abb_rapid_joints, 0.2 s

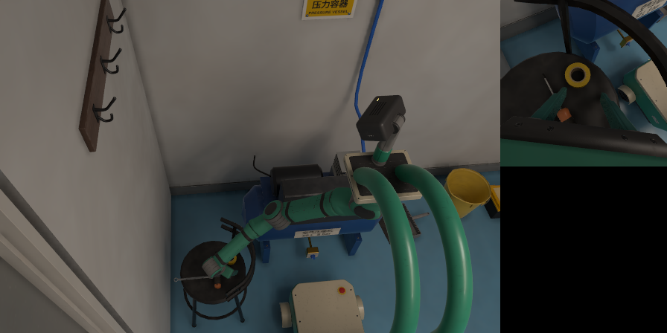R joints -60 47 -94 48 -132 84 160, 151 521 484, 33 -27 -90, -62 -78 0, 84. Camera -672 532 2543, 57 -7 -82, -10 -99 2
MoveAbsJ [-59.6,47.1,-94.5,48.2,-132.2,83.8,160.1], vmax, fine, tool0;
g_MoveTo 83.5;

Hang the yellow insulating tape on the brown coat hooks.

MoveAbsJ [-59.4,47.0,-94.6,48.4,-132.5,83.5,160.3], vmax, fine, tool0;
